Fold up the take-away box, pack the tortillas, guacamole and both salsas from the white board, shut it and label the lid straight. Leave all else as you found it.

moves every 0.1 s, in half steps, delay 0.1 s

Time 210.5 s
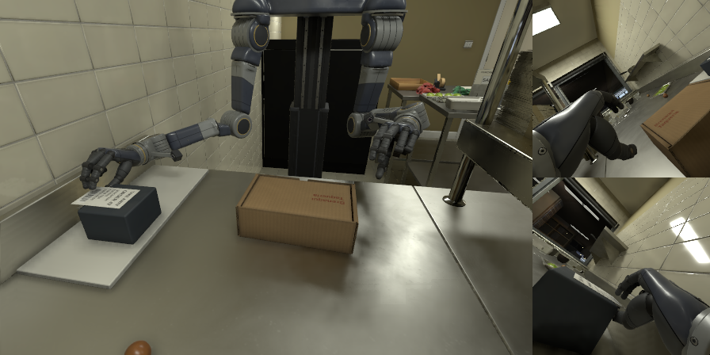C527 R402576387472553420483415450025t515526625i523567626m506567626r490540566l479539560e473571496 L561562384456567440539575554072t516497624i524410625m507410625r491459566l479461559e590574499

hold
Rt500506500i500494500m500494500
Rt500500499i500494500m500494500
Ri500494500m500494500
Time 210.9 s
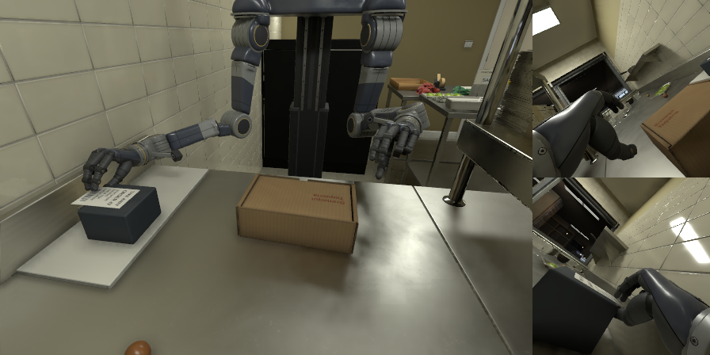C527 R402577388472553420483415450012t515531625i523558626m506558626r490540566l479539560e473571496 L561562384456567440539575554072t516497624i524410625m507410625r491459566l479461559e591574499

Ri500494500m500494500
Ri500494500m500494500
Rt500501500i500498499m500499499
Rt501506499i500498498m500499498r500500499l500500499
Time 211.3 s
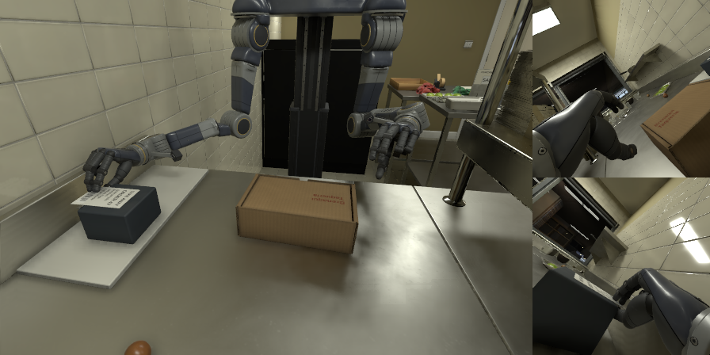C527 R402576387472553420483415450009t515530624i524553626m506554626r490540566l479539560e473571496 L561562384456567440539575554072t516497624i524410625m507410625r491459566l479461559e591574499

Rt501511497i499497497m499497497r500500497l501500497
Rt502512497i499496498m499496498
Rt502509498r500500497l501501497
Rt502508498i499496499m500495498r500500497l501500497
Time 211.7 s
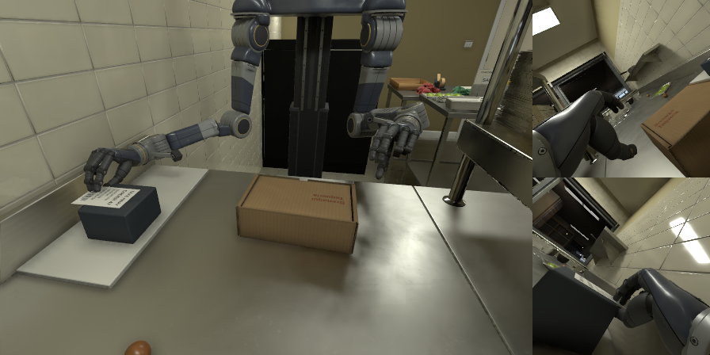C527 R402577388472553420483415450005t514534623i523553625m506554624r490540563l479539557e473571496 L561562384456567440539575554072t516497624i524410625m507410625r491459566l479461559e590574499

Rt502510498i499495499r500500497
Rt503511497i499495498m500494497r500500497l500500498
Rr500500497l500500498
Rt503509497i499495498m500495498
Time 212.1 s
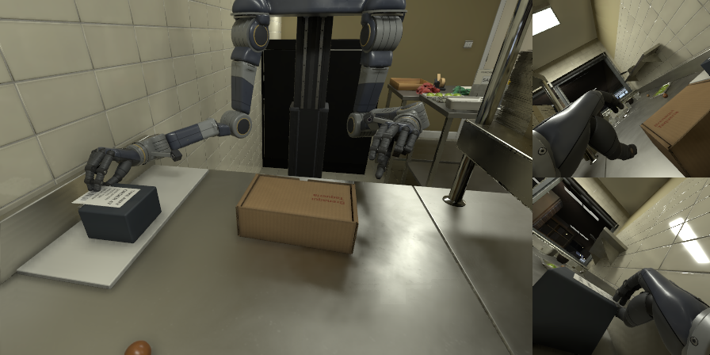C527 R402576388472552419483415451001t513536623i523552624m506552624r490540560l479540554e473571496 L561562384456567440539575554072t516497624i524410625m507410625r491459566l479461559e591574499

Rt501503500i500498500m500498500r500500499
Rt500498501i500501501m500501501r500500502l500500501
Rt500496500i500503500m500503500r500500502
Rt500496500i500504500m500505500
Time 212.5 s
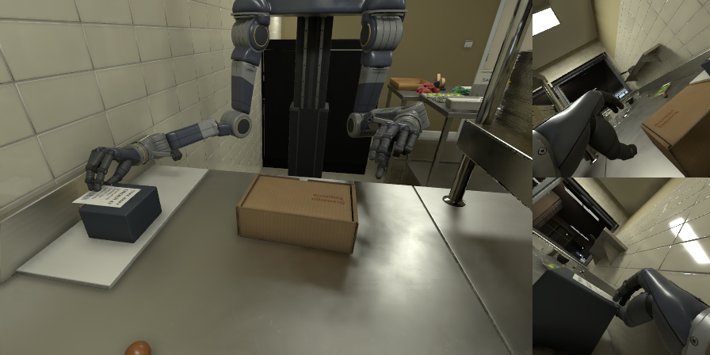C527 R402576388472552419483415450003t512534623i523552625m506552624r491540560l479539554e473571496 L561562384456567440539575554072t516497624i524410625m507410625r491459566l479461559e591574499

Rt501496500i500505500m500505500
hold
Rt501497501
hold
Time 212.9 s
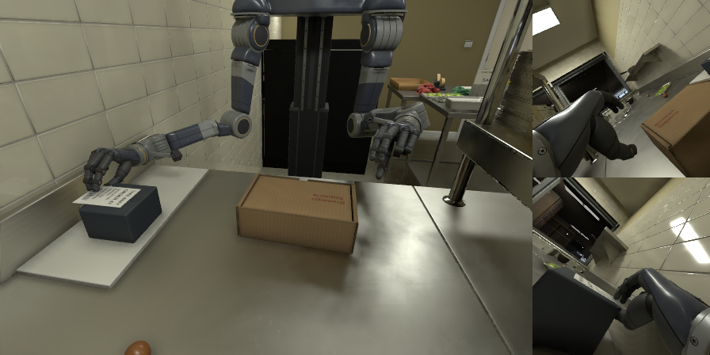C527 R402577387472553420483415450012t512530623i523557625m506557624r491540561l479539555e473571496 L561562384456567440539575554072t516497624i524410625m507410625r491459566l479461559e591574499

R499496503502500508500t501499500
R498496501508500519500
R496496500510500524500
R496496500509500525500t501501500i500505500m500505500r500500502l500500502
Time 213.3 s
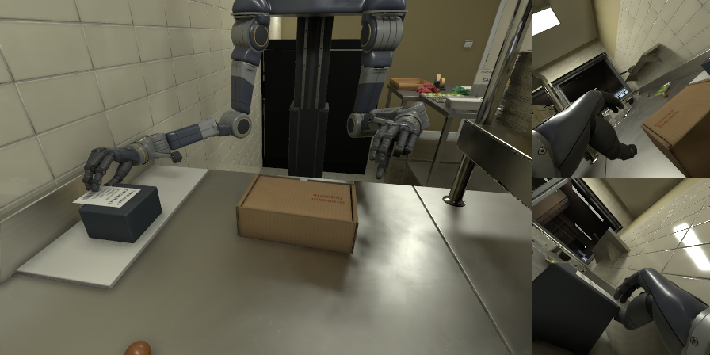C527 R402576387466553422493416446013t513529623i523557625m506557624r491540561l479539555e473571496 L561562384456567440539575554072t516497624i524410625m507410625r491459566l479461559e591574499

R497498499507500517500t501502501m500505501l500500503
R500498500i500505501m500505501l500500504
Rt501501501r500500502l500500502
Ri500500501m500499500r499501503l500500502
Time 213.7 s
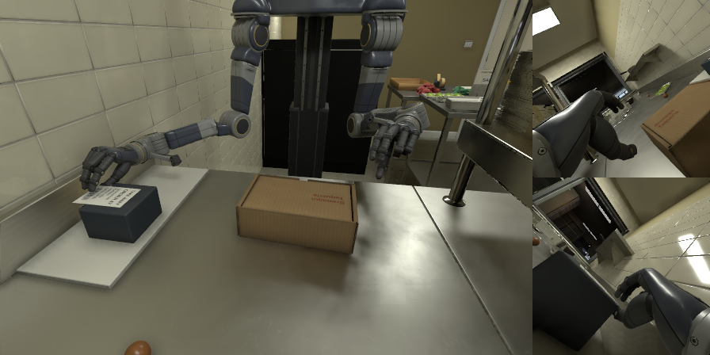C527 R401576387462553424499417444017t514531624i523563626m506563625r491540563l478539558e472571495 L561562384456567440539575554072t516497624i524410625m507410625r491459566l479461559e591574499

Rt501505500i500494500m500495500
hold
Ri500493499m500495500r500500501
Rt500504500i500494499m500495500
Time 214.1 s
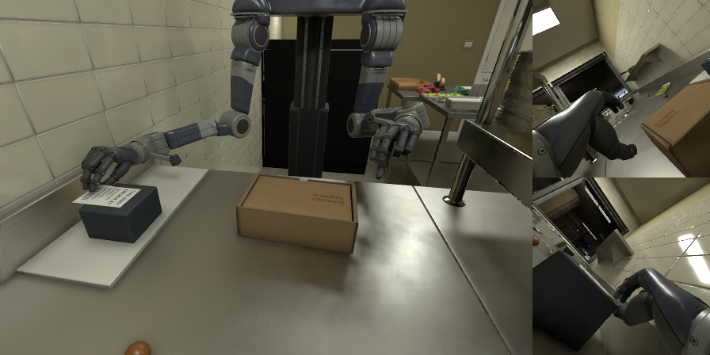C527 R401576387463553424499417444007t515536624i523557626m506558625r490540566l478539559e472571495 L561562384456567440539575554072t516497624i524410625m507410625r491459566l479461559e590574499

Ri500494500m500495500
Rt500504500m500495500
Rt500504500i500501500m500496500
Rt500505500
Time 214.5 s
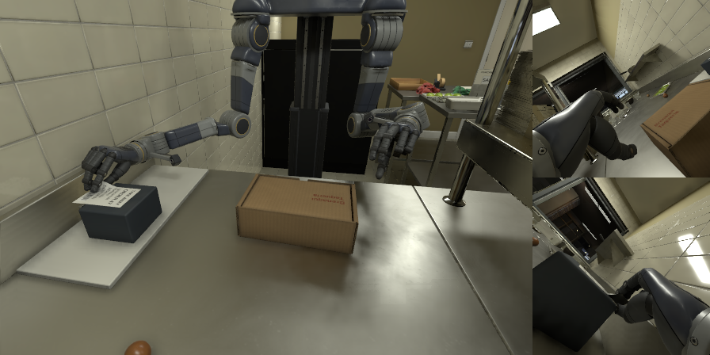C527 R401576387463553424499417444000t515538625i524553626m506552626r490540566l478539559e472571495 L561562384456567440539575554072t516497624i524410625m507410625r491459566l479461559e590574499

Rt500502499i500496499m500499499
Rt501507497i499492498m500497498r500500499l501500499
Rt501509496i498491497m499496497r500500497l501500497
Rt501511496i498492497m499495498
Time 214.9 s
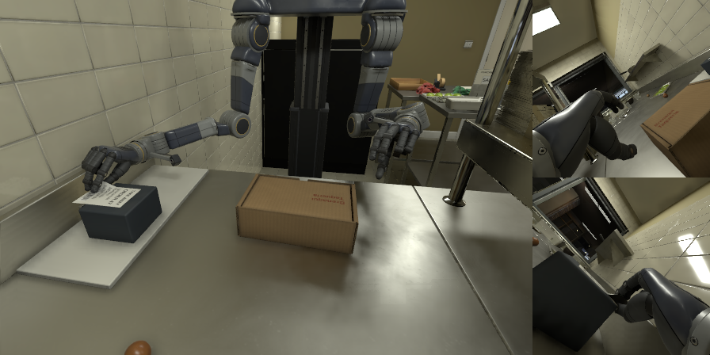C527 R401576387463553424499417444000t515538624i524552626m506551625r490540565l479539558e472571495 L561562384456567440539575554072t516497624i524410625m507410625r491459566l479461559e591574499

Rr500500497
Rt501512496r500500497l500500498
Rt501513496i498492497m500496498l500500498
Rt501514495i497491497m500495497r500500497l501501498
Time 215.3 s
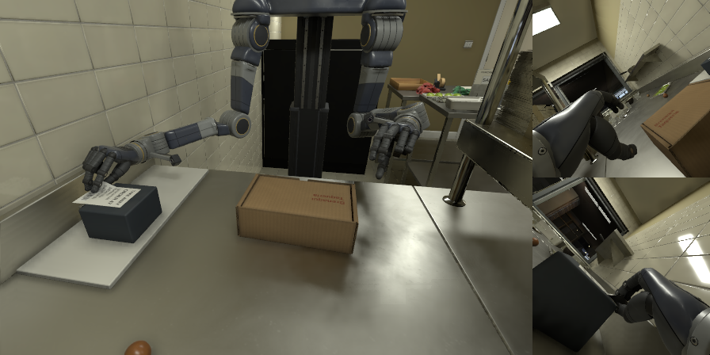C527 R401576387463552424499417444000t515539624i525552626m506550625r490540561l479539555e472571495 L561562384456567440539575554072t516497624i524410625m507410625r491459566l479461559e591574499

Rr500501497l501501498
R501492502l500501498
R503480501
R507468501501500502500r500501498l500501498
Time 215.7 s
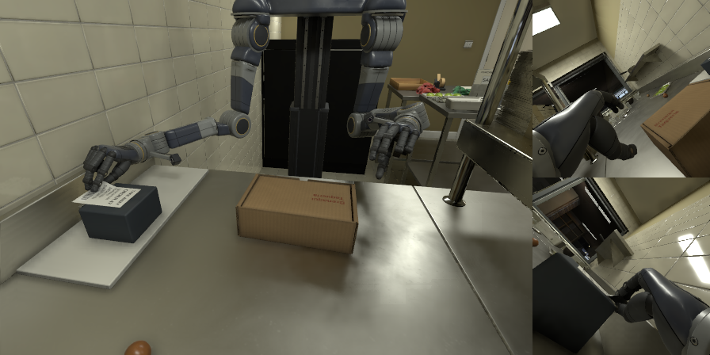C527 R401574387463553424499417444000t515539624i523551626m506551625r490541558l479541553e472571496 L561562384456567440539575554072t516497624i524410625m507410625r491459566l479461559e591574499

R513460500503498501500t501511496i499494498m500496498
R520456499506494499500t501510497i499495498
R523450497510492497500r499501499
R527444495512490493500m499496498
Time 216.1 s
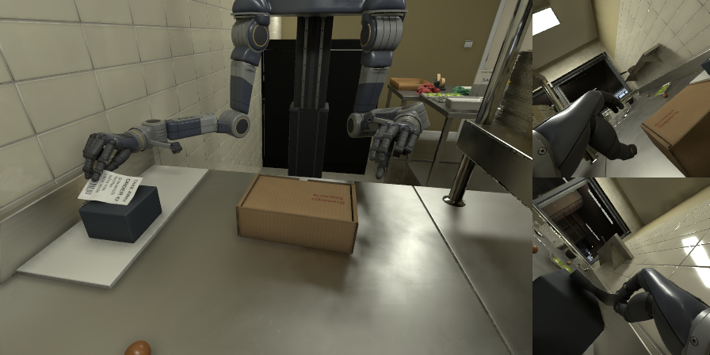C527 R406564386467558425501421439000t515540624i524550626m507551625r490542557l479542551e471571497 L561562384456567440539575554072t516497624i524410625m507410625r491459566l479461559e591574499

R525438496514490488500l500500499
R527430495520492482500
R530422493527494479500
R552434495525500480500
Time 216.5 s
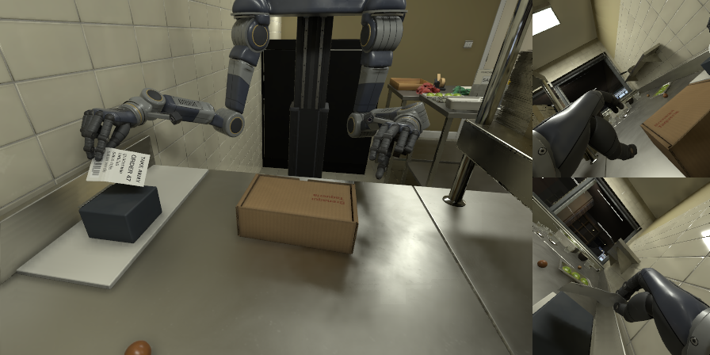C527 R411551385478571433497431428000t515540624i524551626m506551625r490542556l478542551e464568492 L561562384456567440539575554072t516497624i524410625m507410625r491459566l479461559e591574499

R584458496518508483500 Lt499497500i500501500m500501500
R607478497509514486500 L493498499505506493500t499493500i500505500m500505500
R615490500503516489500 L479498495512516484500
R615500500502516492500t501511496m500495498r500501499 L470498491516520480500t500494500i500505500m500505500
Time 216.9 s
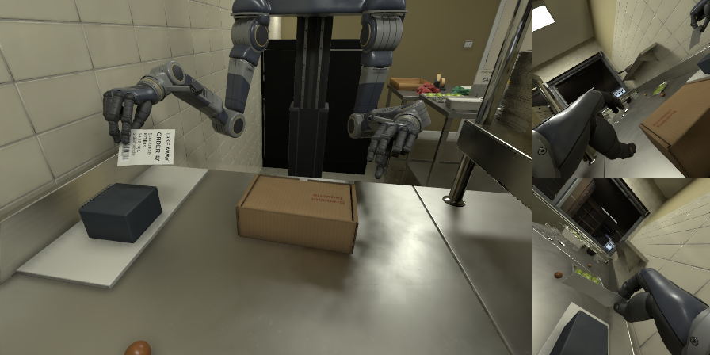C527 R433545385480578441483438423000t515540624i524551626m506551625r490542556l478542551e470569490 L559562384457572445546570555063t515492624i524413625m507413625r491459566l479461559e591574494

R614504500499516494500t502513495i498494497m500494497 L465500489517522477500t500495500i500505500m500505500
R612508501494514497500t502514495i498493497m499494497 L463500490517522477500t500495500i500505500m500505500
R610512507488512499500 L466500491517522477500t500496500i500505500m500505500
R610516511483510502500 L464500492516522475500t500496500i500505500m500505500
